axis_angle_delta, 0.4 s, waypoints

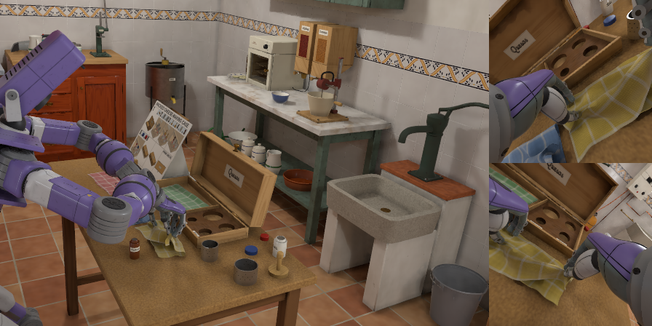R 518 -186 77, 2 0 -100, 100 2 2, 0, tips 15 40 125, 21 51 126, 4 49 125, -13 47 122. L 541 -23 23, 0 0 -100, -100 6 0, 22, tips 15 -29 125, 21 -66 126, 4 -66 125, -13 -67 121. Base. Camera -39 -1528 877, 48 80 -35, 87 -49 8

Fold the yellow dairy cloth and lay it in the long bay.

right position: 0.0 0.0 0.0; thumb: 0.4 3.5 -1.9; index: -0.2 -2.0 -0.9; middle: 0.1 -0.9 -0.5; ring: 0.0 0.0 0.0
left position: 0.0 0.0 -0.4; rotation: -0.06 -0.53 -0.84 0.1; gripper: 1.4; thumb: 0.0 -0.5 0.0; index: 0.0 0.6 0.0; middle: 0.0 0.4 0.1; ring: 0.0 0.4 0.0
